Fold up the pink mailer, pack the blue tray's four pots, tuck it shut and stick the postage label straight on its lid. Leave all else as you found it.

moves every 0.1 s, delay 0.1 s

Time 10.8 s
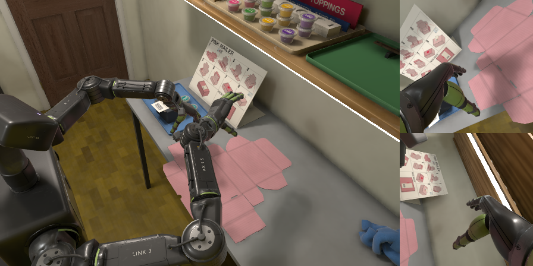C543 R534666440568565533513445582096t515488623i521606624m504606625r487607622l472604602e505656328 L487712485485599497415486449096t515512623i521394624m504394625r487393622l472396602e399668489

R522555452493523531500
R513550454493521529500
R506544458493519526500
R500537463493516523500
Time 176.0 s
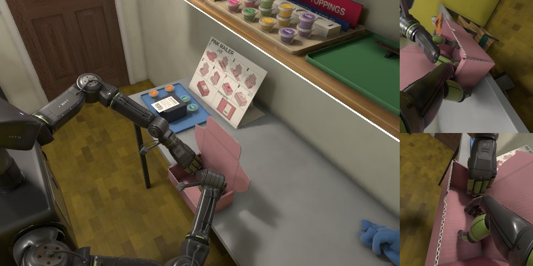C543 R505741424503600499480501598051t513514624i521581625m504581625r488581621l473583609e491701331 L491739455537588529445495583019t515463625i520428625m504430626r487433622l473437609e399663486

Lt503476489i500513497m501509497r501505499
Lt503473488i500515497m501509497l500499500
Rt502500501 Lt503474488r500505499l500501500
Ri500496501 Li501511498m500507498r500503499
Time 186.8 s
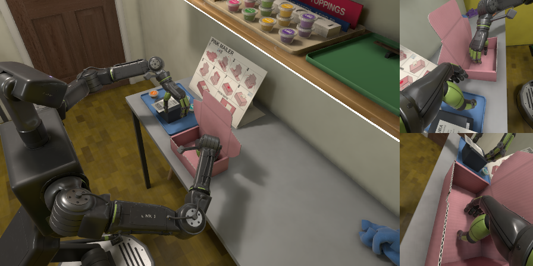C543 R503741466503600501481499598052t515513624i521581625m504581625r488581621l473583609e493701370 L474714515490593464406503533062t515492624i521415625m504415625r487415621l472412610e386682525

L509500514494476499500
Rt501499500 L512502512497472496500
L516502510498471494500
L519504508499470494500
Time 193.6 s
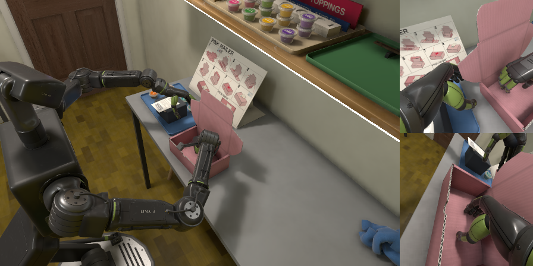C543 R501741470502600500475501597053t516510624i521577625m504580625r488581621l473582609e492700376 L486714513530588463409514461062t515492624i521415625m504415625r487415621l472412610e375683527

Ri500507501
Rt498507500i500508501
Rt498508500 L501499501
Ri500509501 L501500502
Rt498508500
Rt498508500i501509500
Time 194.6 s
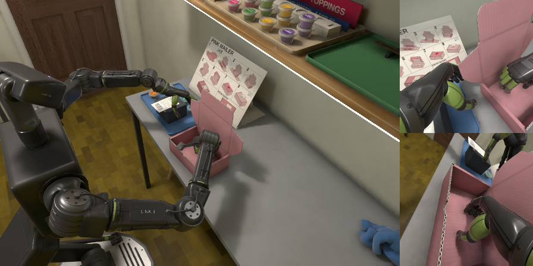C543 R501741470502600499476502597052t516512625i521579625m504580625r488581621l473582609e492700376 L486714513530588463409514461062t515492624i521415625m504415625r487415621l472412610e375683527

Ri500509501 L485501488
L483501487
Rt497508499i500510500 L484502486
L487503485
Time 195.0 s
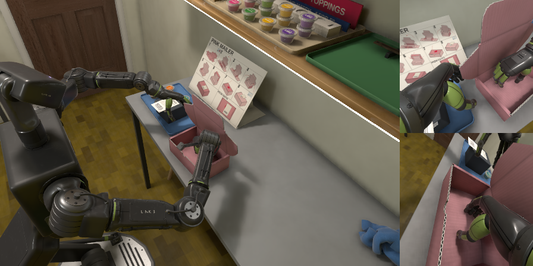C543 R501741470502600499476501597051t515514625i521580626m504580625r488581621l473582609e492700376 L480715508530588463409515461063t515492624i521413625m504415625r487415621l472412610e369683528

L490503482i501503500
L493503480
L499500479500500500500i502505500
L505497479i502506500
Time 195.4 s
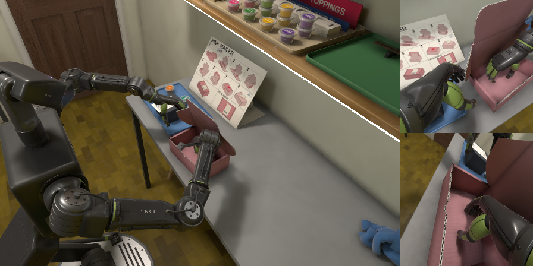C543 R501741470502600499475501597051t515514625i521580625m504580625r488581621l473582609e492700376 L475716500530588463409514460063t515492624i520412625m504415625r487415621l472412610e366684528

L511495481e516499499
Rt498507499 L514493484i501505500
L515494487i501503500
L514496490
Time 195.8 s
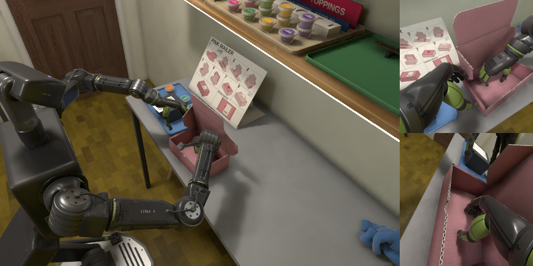C543 R501741470502600499475501597051t514514624i521581625m504580625r488581621l473582609e492700376 L480714493530588463409514460060t515492624i521418625m504415625r487415621l472412610e373684527

Rt499506499 L511497493i501499500
Rt499505500i501509501
L496501506i501497501
Rt499503500 L486501517i501496501
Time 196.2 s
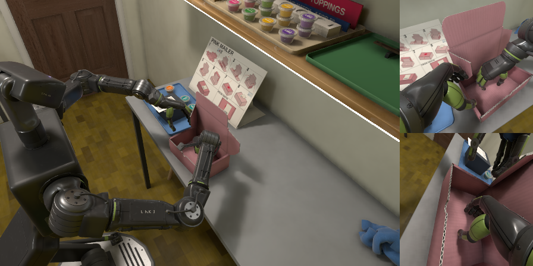C543 R501741470502600500475501597049t514516624i521580626m504580625r488581621l473582609e492700376 L483713491530588463409514461060t515492624i521418625m504415625r487415621l472412610e376684527

Rt499503500i500509500 L480502523
Rt499502500 L478501525i500497500
R499513499t500502500 L484501518
Rt500501500 L494500508i499500499
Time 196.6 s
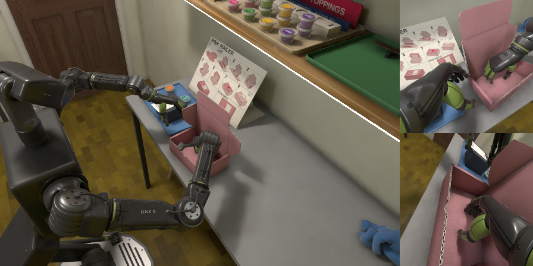C543 R501741470502600500475500597049t514516624i521580626m504580625r488581621l473582609e492700376 L474714501530588463409515460062t515492624i522414626m504415625r487415621l472412610e366683528

hold
hold
R499511499t501500500 L500500500501501501500
R499504499 L496499498502504501500
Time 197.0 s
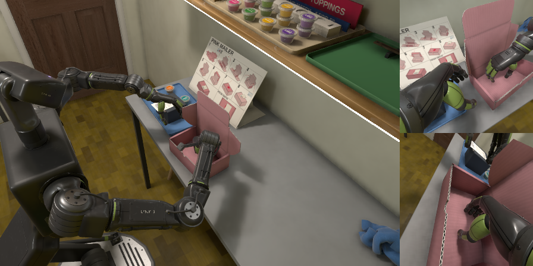C543 R501741470502600500475500597050t514515624i521580626m504580625r488581621l473582609e492700376 L473714501530588463409514461062t515492624i521415625m504415625r487415621l472412610e363682528

R499495498t501495500i500514499m500504500r500504500l500503500 L493498496503506502500
R498483496t501494500i500514499 L491497495504507502500
R498470491500500500500t500495500i500502499l500503500 L489495493504508502500
R496462484501499501500i500493500 L488494492504508502500
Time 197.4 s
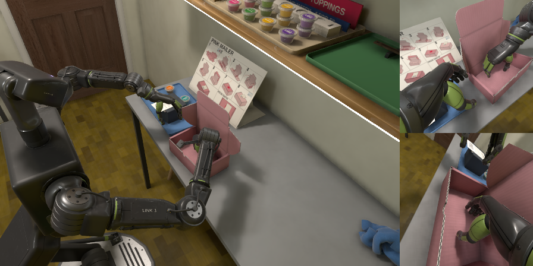C543 R501735469502600499475502597063t515510624i521593625m503584625r487584621l473586609e494698374 L469713500523591465405513472062t515492624i521415625m504415625r487415621l472412610e362680528

R497459480501500501500t500498500m501501500r500502500l500502500 L489495493504508502500
R504462475501504503500 L490496493504508502500
R511467471502508505500r500501500 L491497493504508502500
R520477468502513507500e506492469 L491497494504507502500
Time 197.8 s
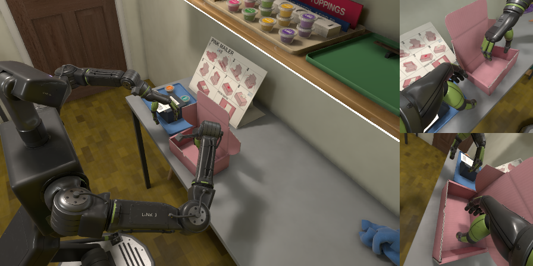C543 R501720460499600501479499598061t515509624i521586625m504585625r487586622l473588609e497694368 L465712498517593468402512482062t515492624i521415625m504415625r487415621l472412610e360679528

R527484465502517509500 L490496494504507502500e498492501
R530488464503519510500 L490496493504508503500e499493501
R531490465503519510500 L490496494504508503500
R531491465503519510500 L490496494503507502500
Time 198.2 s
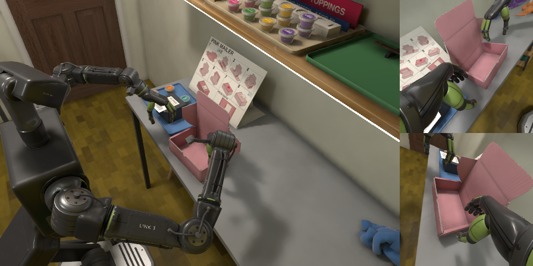C543 R513713446487599507506494600062t515509624i521586625m504585625r487586621l473588609e498692353 L461711495510596473401509494062t515492624i521415625m504415625r487415621l472412610e359677529

R530492468503518509500 L493497492504508502500t500495500i500505500m500505500r500504500l500504500
R525496481503515507500 L510500481506512502500t500493500m500502500l500505500
R519502494504512505500 L528504470508515501500t500496500m500504500l500502499
R518505501504510504500 L536506465510517501500t500492500i500504500l500501499
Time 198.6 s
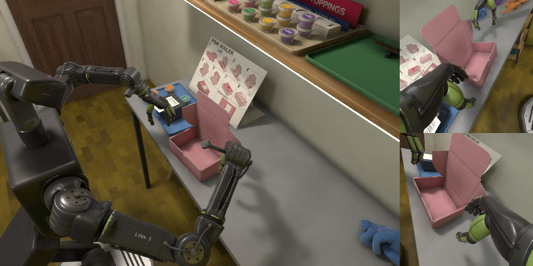C543 R525711436477596518533491594062t515508624i521586625m504585625r487586621l473588609e497692342 L464711488503598481401506514053t515487624i521419625m504418625r487418621l472417609e370677528

R517504502504510504500 L536506464510517501500t500501500i500501500m499500500
R516503502504510504500 L534505464509516501500t500501500m500501500e555499486
R515502502504510504500 L534506465509516501500t500503500i500499500e554495482
R515502502504510504500 L535511470509515501500
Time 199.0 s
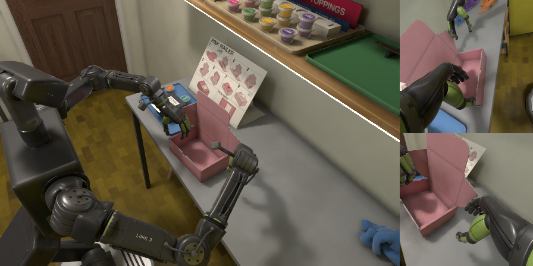C543 R533713437474593527548488587062t515508624i521586625m504585625r487586621l473588609e496694343 L480715473497600495408500539051t515486624i521421625m504420625r487419621l473417609e395677523

R515504502504510503500 L536518477507512500500
R514503503504510503500 L534526488503507499500
R511503505504509504500 L531533498
R505501508503507503500 L525539504
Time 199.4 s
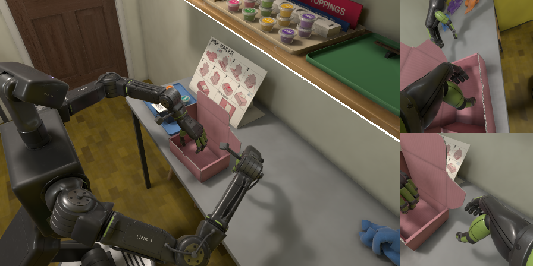C543 R539715439473590535560487579062t515508624i521586625m504585625r487586621l473588609e496695343 L494724467496600502413496550051t515486624i521420625m504420625r487419621l473417609e408679515

R499500511502504501500 L518541506
R494499512501502500500 L509532505
R491499512 L501520503
R489498511 L498514501
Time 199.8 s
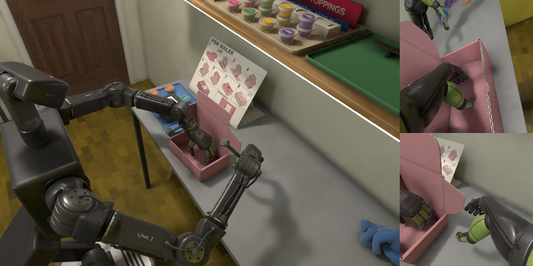C543 R539715443473588539565486575062t515508624i521586625m504585625r487586621l473588609e496696346 L502739469497600502413496550051t515486624i521420625m504420625r487419621l473417609e413688509

R489498510 L498514501
R494499507 L497515502i500498501m500498501
L497514502i500497501
Li500496501m500496501
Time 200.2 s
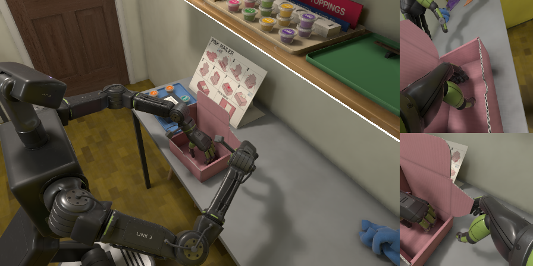C543 R536715447474588539564486575062t515508624i521586625m504585625r487586621l473588609e496697348 L502740469500600501413500550049t515486624i521422624m504422625r487419621l473417609e413690509

Li500495501
Lm500495501
Li500493501
R500499499 Li500493502m499494502
R500499498 Li500492502
Lm499494502
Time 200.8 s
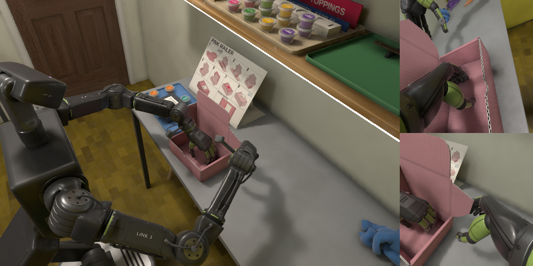C543 R536715447474588539564486575062t515508624i521586625m504585625r487586621l473588609e496697348 L502740469500600500413500550050t515487624i521423625m504421625r487419621l473417609e413690509

Li500491501
Li500490501
hold
R498499498 Li500489500m500494501
R490500493e498499487
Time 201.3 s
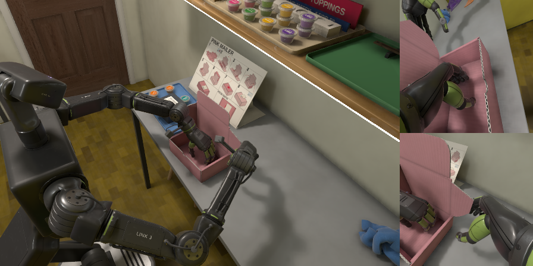C543 R536715446474588539564486575062t515508624i521586625m504585625r487586621l473588609e496697347 L502740469501600500413501550050t515487624i521423626m504420625r487419621l473417609e412690509

R484500488500499500500e496500480 Li500488500
R481501487e495501479
R480501489 Li500488500
R478502493i500498500
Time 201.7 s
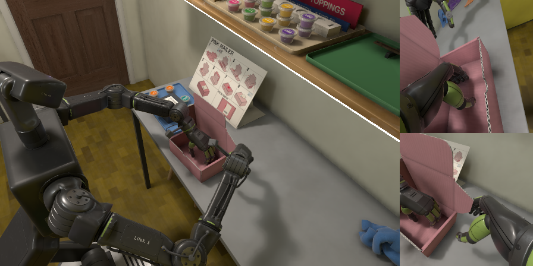C543 R528715441474588539564486576062t515508624i521587625m504585625r487586621l473588609e494697338 L502740469501600500413500550051t515486624i521422625m504419625r487419621l473417609e412690509

R478501498i500496500 Li499487500
R478500505i501495501
R479498512 Li499487501
R482496517i502495501 Lt499500500
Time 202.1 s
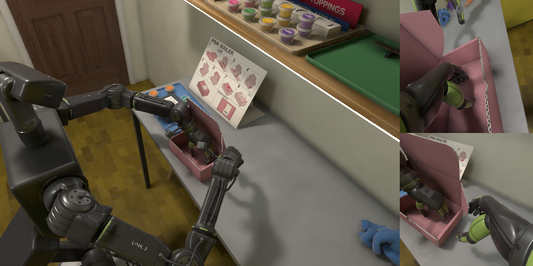C543 R521715440474588539564486575063t515508624i520588625m504585625r487586621l473588609e493698335 L502740469500600500413500550051t515487624i521421625m504420625r487419621l473417609e412690509

R487495519
R491496518i502497500 L498515501502499504500i500487500
R495498515 L498515501m500496501
Ri501500500
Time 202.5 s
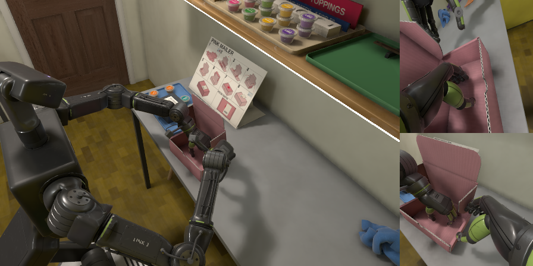C543 R515714447474588539564486575060t515508624i521582626m504585625r487586621l473588609e494699340 L502740469501600500413501549052t515487624i521420626m504419625r487419621l473417609e412690509

R504500497i501502500 Lt501500500i500487500m500497501
R514501480i501503500
R519497468501499499500
R516485465501498495500i500503500 Lm499498501
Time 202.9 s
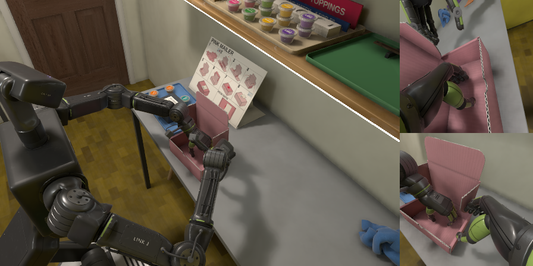C543 R516714445474588539564486576060t515508624i522582626m504585625r487586621l473588609e493698339 L502740469501600500413501549052t515487624i521420626m504418625r487419621l473417609e412690509

R509471470502496491500
R502461477502495488500 Li500486499
R498456488503496486500i499500499 Lm499498501
R496456505504498484500 Lm499499501
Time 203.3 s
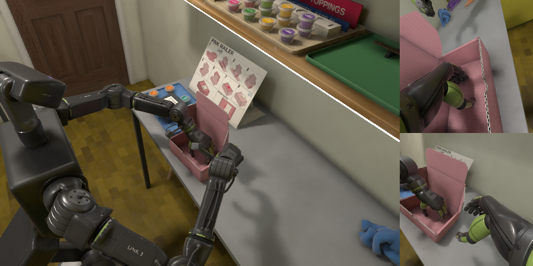C543 R521700431485590541556474578061t515508624i522585626m504585625r487586621l473588609e492691326 L502740469501600500413500549053t515487624i521419625m504419625r487419621l473417609e412690509

R496461521505501483500i499500500 Li500491500m500498501
R496467534506503484500e511495525 Lt500494500i500505501m500500501
R496472541506504485500 Lt500489499i500509500m500501500
R497474543506504485500 Lt501485498i500512500m500502500
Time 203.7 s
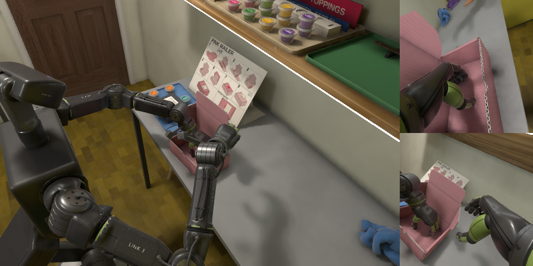C543 R520685439505588547550457575061t515508624i521585625m504585625r487586621l473588609e495689333 L502740469500600500413500549056t515488624i521412625m504420625r487419621l473417609e413690509

R497475542506504485500 Lt501487499i500511500
R496475542506504485500 Lt500495499
R495478536505504488500 Lt500504501
R497488519503502493500 Lt499507501i500507501m500499501
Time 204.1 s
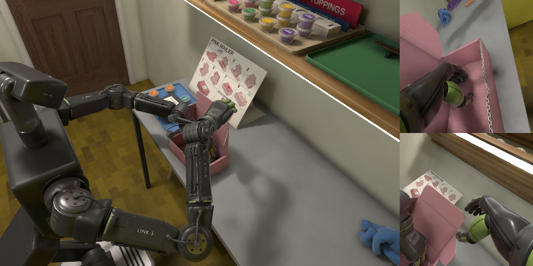C543 R520674458528580553542440568061t515508624i521585625m504585625r487586621l473588609e499689351 L503740468501600500413501549040t516475623i521416625m504423624r487419621l473417609e413690509

R499497505 Lt499507501i500506500
Lt499508501m500498500
Li500505500
Lt500507501m500498501
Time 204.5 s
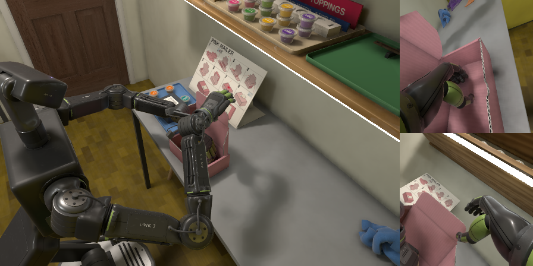C543 R519671463533577555539436566061t515508624i521585625m504585625r487586621l473588609e499689356 L503740468501600500413500549044t515478623i521416625m504422624r487419621l473417609e413690508

hold
R498500501
Lt500506501
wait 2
R503513509501500500500
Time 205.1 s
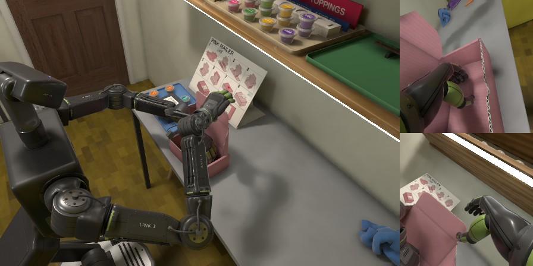C543 R519671463533577555539436566061t515508624i521585625m504585625r487586621l473588609e499689356 L503740468500600500413500549047t516480624i521416625m504421625r487419621l473417609e413690508

R507525516502501499500 Lt500506500
R509531518502501498500
R508529516503501498500
R506527510507501496500
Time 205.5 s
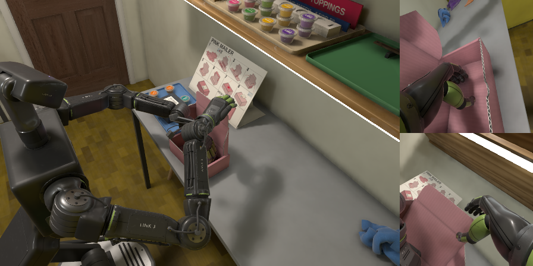C543 R522681469535574557539433564061t515508624i521585625m504585625r487586621l473588609e497695358 L503740468500600500413500549050t516484624i521415625m504421625r487419621l473417609e413690508

R502522504512500493500
R499514498515500490500
R497507495518500488500 Lm500499501
R496506494519500488500
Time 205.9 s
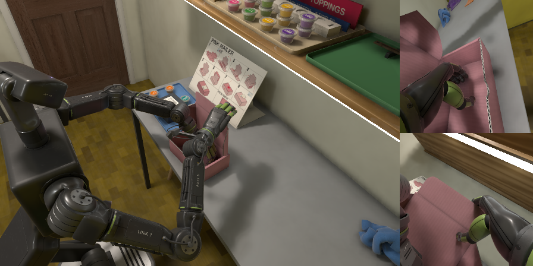C543 R523688471544554572528416546062t515508624i521586625m504585625r487586621l473588609e487715357 L503740468501600500413501549051t516484624i521415625m504421625r487419621l473417609e413690509

R496509493519501488500
R497513493519501488500i500498500 Li500505500
R498518494519501489500
R501525495516501490500t499502501i500494501
